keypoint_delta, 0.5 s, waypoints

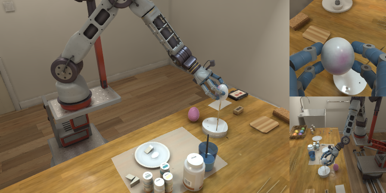R 330 505 872, 70 59 -41, -50 -1 -87, 42, tips 18 -29 146, 18 29 146, -18 30 146, -18 -30 146. Base. Camera 1460, -2 51 86, 100 5 0

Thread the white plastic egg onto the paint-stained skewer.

R499506500503499503498499495t500499500i500501500m500501500r500499500 B500500500
